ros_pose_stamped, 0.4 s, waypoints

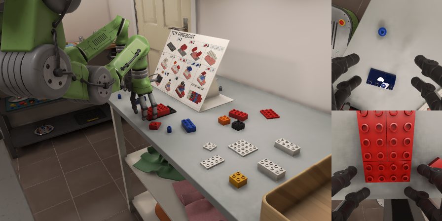R 418 -21 26, 0 0 -100, -24 -97 0, 85, tips 18 -50 146, 18 51 147, -18 34 146, -18 -34 146. L 500 183 76, 0 0 -100, 95 31 0, 78, tips 19 47 146, 18 -47 147, -18 -47 146, -18 47 147. Base. Camera -128 -745 469, 61 66 -44, 71 -70 -7
right_pose: {position: {x: 0.4184, y: -0.0213, z: 0.0257}, orientation: {x: -0.993, y: 0.119, z: 0.002, w: 0.001}}
right_gripper: {position: 0.0851}
right_thumb: {thumb_x: 0.0183, thumb_y: -0.0498, thumb_z: 0.1464}
right_index: {index_x: 0.0184, index_y: 0.0513, index_z: 0.1466}
right_middle: {middle_x: -0.0184, middle_y: 0.0342, middle_z: 0.1460}
right_ring: {ring_x: -0.0184, ring_y: -0.0342, ring_z: 0.1460}
left_pose: {position: {x: 0.4997, y: 0.1829, z: 0.0755}, orientation: {x: -0.587, y: -0.810, z: 0.002, w: 0.001}}
left_gripper: {position: 0.0781}
left_thumb: {thumb_x: 0.0188, thumb_y: 0.0470, thumb_z: 0.1464}
left_index: {index_x: 0.0184, index_y: -0.0471, index_z: 0.1468}
left_middle: {middle_x: -0.0184, middle_y: -0.0469, middle_z: 0.1464}
left_ring: {ring_x: -0.0184, ring_y: 0.0465, ring_z: 0.1468}
base: {forward: 0.0000, left: 0.0000, turn_left: 0.000}

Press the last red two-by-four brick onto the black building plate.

right_pose: {position: {x: 0.4224, y: -0.0304, z: 0.0525}, orientation: {x: -0.987, y: 0.158, z: 0.003, w: 0.001}}
right_gripper: {position: 0.0782}
right_thumb: {thumb_x: 0.0183, thumb_y: -0.0464, thumb_z: 0.1463}
right_index: {index_x: 0.0184, index_y: 0.0472, index_z: 0.1465}
right_middle: {middle_x: -0.0184, middle_y: 0.0462, middle_z: 0.1470}
right_ring: {ring_x: -0.0184, ring_y: -0.0462, ring_z: 0.1470}
left_pose: {position: {x: 0.4998, y: 0.1828, z: 0.0752}, orientation: {x: -0.587, y: -0.810, z: 0.002, w: 0.001}}
left_gripper: {position: 0.0776}
left_thumb: {thumb_x: 0.0188, thumb_y: 0.0468, thumb_z: 0.1464}
left_index: {index_x: 0.0184, index_y: -0.0468, index_z: 0.1468}
left_middle: {middle_x: -0.0184, middle_y: -0.0470, middle_z: 0.1464}
